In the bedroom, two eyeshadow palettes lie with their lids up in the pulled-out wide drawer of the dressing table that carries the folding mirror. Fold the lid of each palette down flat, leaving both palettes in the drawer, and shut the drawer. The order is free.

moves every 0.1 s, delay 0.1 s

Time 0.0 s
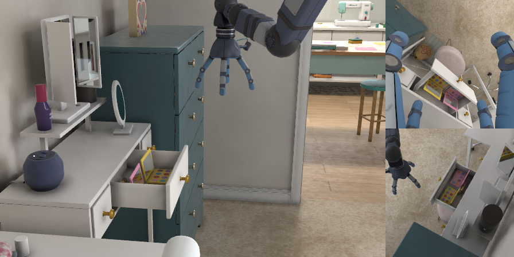C518 R526586627500600500486500401150t500414647i586500647m500586647r414500647e560544573

hold
B505500503
B517499512
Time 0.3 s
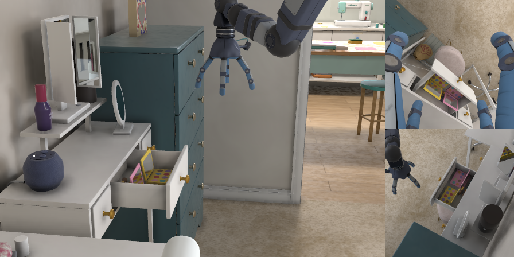C518 R526586626500600500486500401150t500414647i586500647m500586647r414500647e560544573

B534499523
B547498531
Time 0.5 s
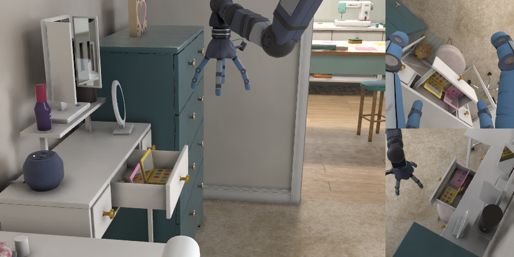C518 R517586626500600500489500401150t500414647i586500647m500586647r414500647e552544573

B553498535
B552499535
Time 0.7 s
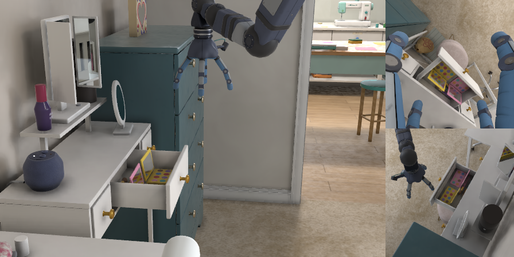C518 R500586624500600500495500400150t500414647i586500647m500586647r414500647e539544573

B544499530
B531499521
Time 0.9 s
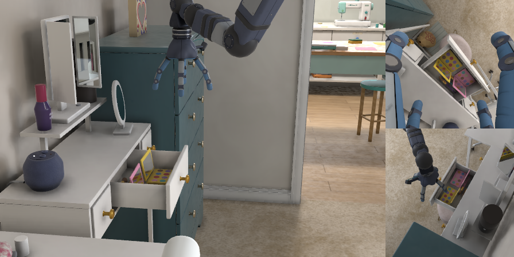C518 R486586622500600500499500400150t500414647i586500647m500586647r414500647e527544573

B514499510
hold
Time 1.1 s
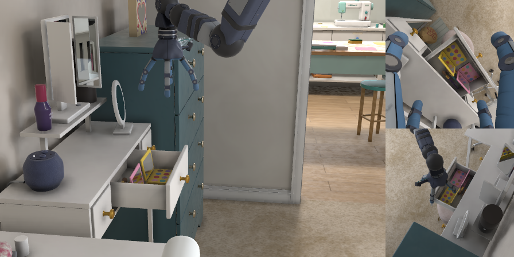C518 R480586621500600500501500400150t500414647i586500647m500586647r414500647e522544573

hold
hold
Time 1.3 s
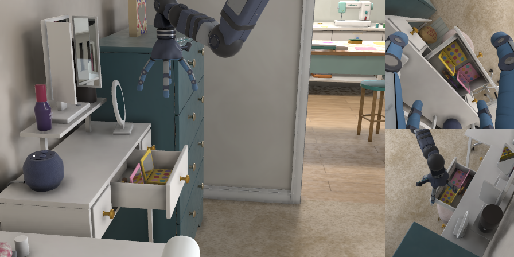C518 R481586621500600500501500400150t500414647i586500647m500586647r414500647e523544573

hold
hold
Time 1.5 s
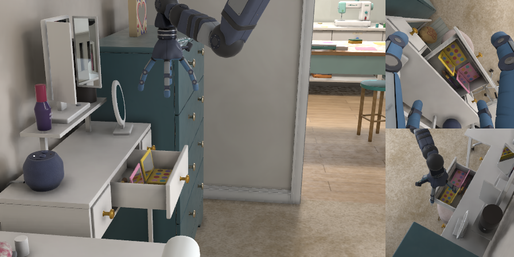C518 R481586621500600500501500400150t500414647i586500647m500586647r414500647e523544573

R489511494503495502500
R478523487506490503500
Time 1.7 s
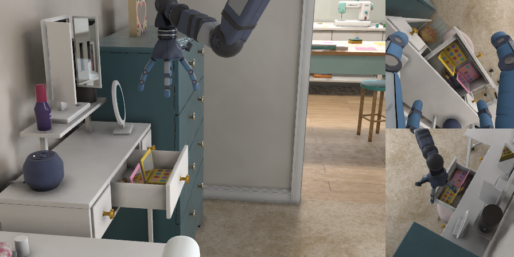C518 R480588620499600502503502400150t500414647i586500647m500586647r414500647e523545571

R471532480508486505500
R468536477509484507500
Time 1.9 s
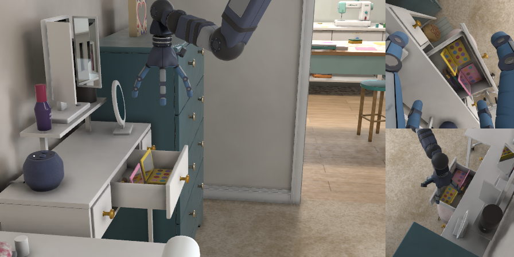C518 R473594616496600507513507401150t500414647i586500647m500586647r414500647e524547567

R466537474508482510500
R465536474508481512500
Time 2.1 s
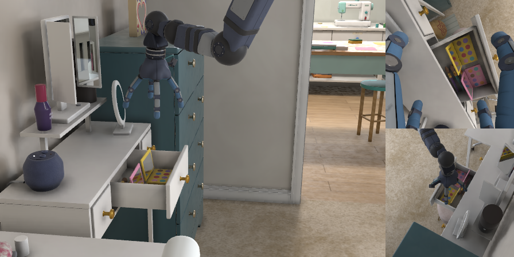C518 R466602611488599511525514404150t500414647i586500647m500586647r414500647e525549562

R466534474507482514500
R465531472505482515500
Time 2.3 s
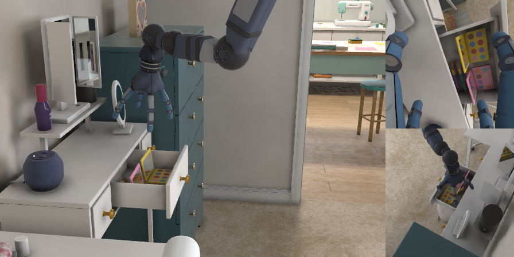C518 R459609606478596515536522409150t500414647i586500647m500586647r414500647e527551559

R466527471503483517500
R469523473502484517500
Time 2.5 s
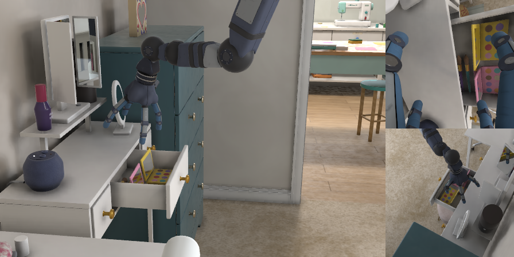C518 R451615600465593513544529415150t500414647i586500647m500586647r414500647e529552557

R477517479500488515500
R483511484499491512500
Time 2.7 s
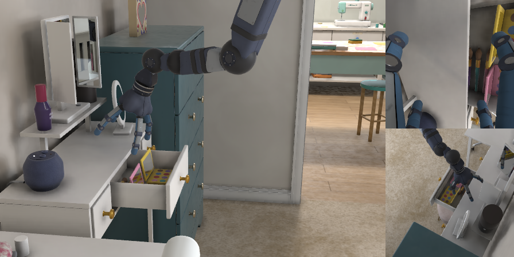C518 R445619595455589510549534419150t500414647i586500647m500586647r414500647e530552556

R491506491
R497502496500498503500
